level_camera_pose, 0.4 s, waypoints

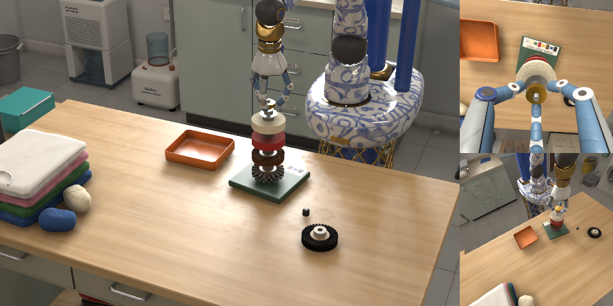R 88 844 1662, 0 100 1, 64 1 -77, 41, tips 0 -29 146, 25 14 146, -25 14 147. Base. Camera 1105, -1 52 86, 100 2 0
R522711666500600501564501423041t500500500i500500500m500500500 B500500500

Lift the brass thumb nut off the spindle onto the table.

R522711666500600501486501401042i501500500
